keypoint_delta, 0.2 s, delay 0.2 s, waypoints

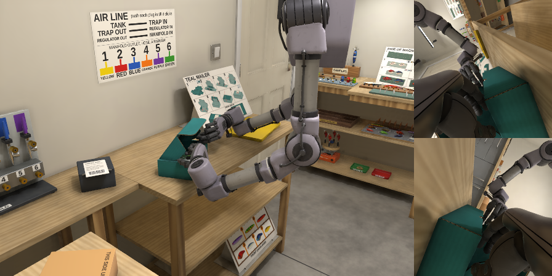R -34 553 1346, -94 23 -24, 23 -8 -97, 24, tips 14 27 124, 22 66 125, 5 65 125, -11 40 64, -27 38 57. L -82 554 1155, -71 23 66, -66 9 -74, 25, tips 15 -25 124, 22 -65 126, 5 -65 125, -11 -40 64, -27 -38 56. Base. Camera 638, 0 38 93, 100 0 0

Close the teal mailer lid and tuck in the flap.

R504494499497501509503499487t501494500i501508500m500508500r500500501l500500501 L503494497496501496508499508t500504500i501493499m500493500r500500501l500501503 B500500500
